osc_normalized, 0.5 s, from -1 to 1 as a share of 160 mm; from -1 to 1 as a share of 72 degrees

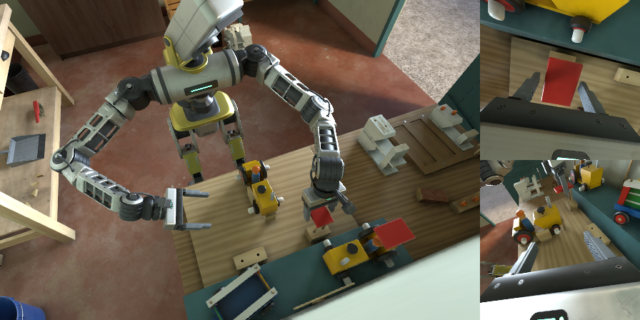R 488 -114 181, 20 88 -42, 97 -23 0, 90. L 605 215 140, 18 0 -98, 0 -100 0, 75. Base. Camera 809 -86 918, -52 15 -84, 34 94 -5

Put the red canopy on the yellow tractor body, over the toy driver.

[0.000, 0.000, 0.000, 0.000, 0.000, 0.000, -0.63, 0.000, 0.000, 0.000, 0.000, 0.000, 0.000, 0.17, 0.000, 0.000, 0.000]
